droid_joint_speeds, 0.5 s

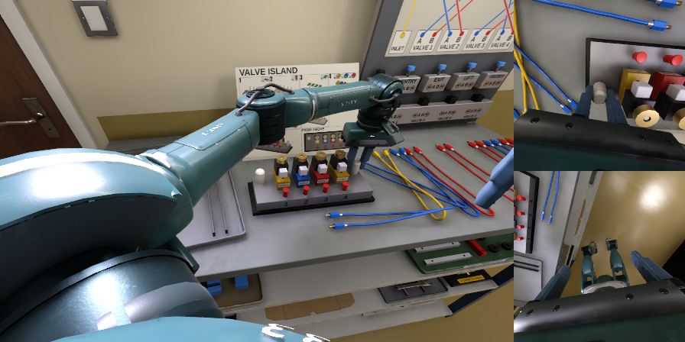R joints 126 25 -89 103 -55 98 -99, 349 -51 1206, 0 0 -100, 0 -100 0, 110. L joints 87 20 -84 43 -95 91 69, 631 214 973, 0 0 -100, -71 70 0, 24. Torso joints 417. Base. Head 46 40. Camera 89 61 1355, 54 55 -64, 72 -70 0

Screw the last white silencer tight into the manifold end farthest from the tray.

[0.00, 0.00, 0.00, 0.00, 0.00, 0.00, 0.00, 0.00, 0.01, 0.00, -0.04, 0.00, 0.03, -0.01, -2.06, 0.85, 0.000, 0.000, 0.000, 0.000, 0.00, 0.00]
